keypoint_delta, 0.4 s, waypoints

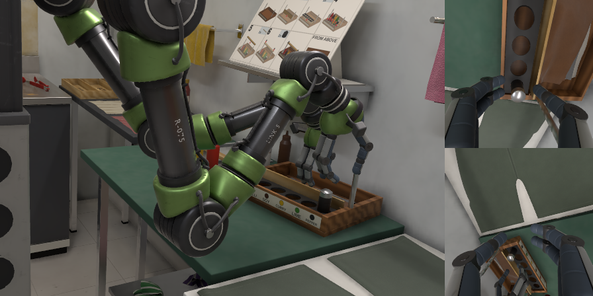R 281 306 948, 23 97 8, -92 24 -30, 39, tips 0 -28 145, 12 27 146, -12 27 146. L 279 402 1176, 8 100 6, 73 -10 68, 45, tips 0 32 145, 12 -31 147, -12 -30 147. Base. Camera 532, 3 28 96, 100 -10 0

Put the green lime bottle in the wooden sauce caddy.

R499500500497500499505498502t500500500i500499500 L383465593492501508498499489t500502500i500498500m500498500 B500500500
